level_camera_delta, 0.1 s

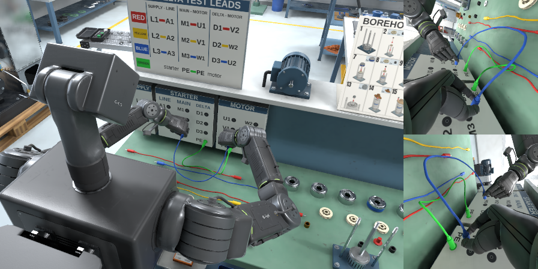R 118 768 935, 20 77 61, -95 0 32, 2, tips 12 29 105, 13 49 106, 6 38 53, -8 36 47, -19 35 43. L -61 768 996, 17 84 52, -95 0 31, 2, tips 11 -28 104, 13 -48 106, 6 -38 53, -8 -36 48, -19 -35 43. Base. Camera 889, 1 61 79, 100 -2 0

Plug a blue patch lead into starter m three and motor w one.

R502501507500500500498t501512496i502488496m500499500r500500500l500500500 L503501507500500500498t501493498i501509497r500500500l500501501 B500500500
